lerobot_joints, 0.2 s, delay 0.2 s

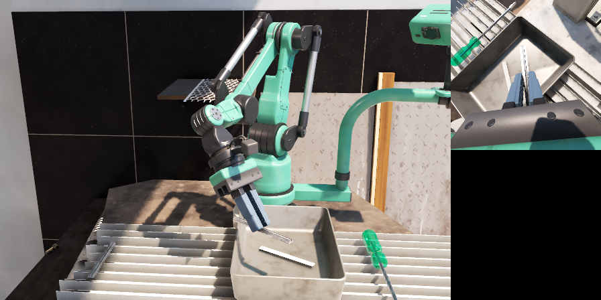R joints 28 -16 124 37 85 97, 252 -13 1054, 36 48 -80, 80 -60 0, 8. Camera 916 1 1378, -95 -9 -30, -9 100 -1
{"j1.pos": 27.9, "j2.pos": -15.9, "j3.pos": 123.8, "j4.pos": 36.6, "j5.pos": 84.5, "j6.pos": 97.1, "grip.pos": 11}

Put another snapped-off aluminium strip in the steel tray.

{"j1.pos": 15.8, "j2.pos": -1.5, "j3.pos": 144.3, "j4.pos": 36.3, "j5.pos": 81.5, "j6.pos": 101.5, "grip.pos": 0}
